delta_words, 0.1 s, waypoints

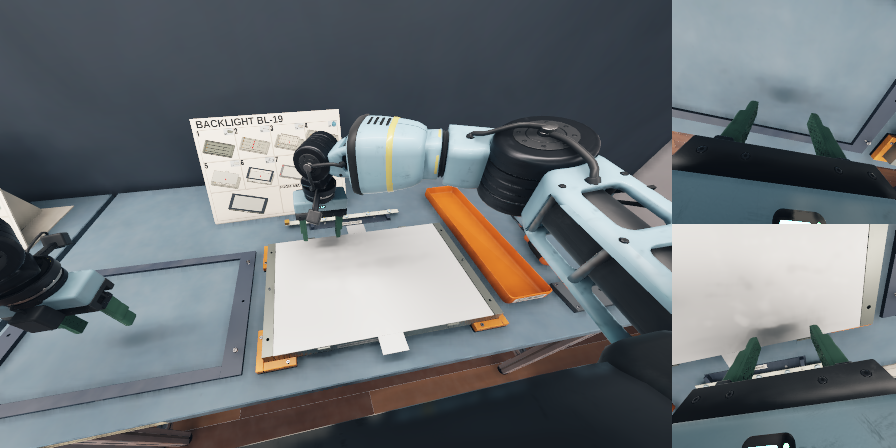R -35 408 379, -1 100 0, -99 -1 -17, 70. L -417 406 162, 0 100 1, 98 0 17, 70. Base. Head -10 45. Camera 494, 0 70 71, 100 0 0

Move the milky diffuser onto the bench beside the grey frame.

R right 28 away 21 tipaway 1 L right 37 near 1 tipaway 0 B500500500
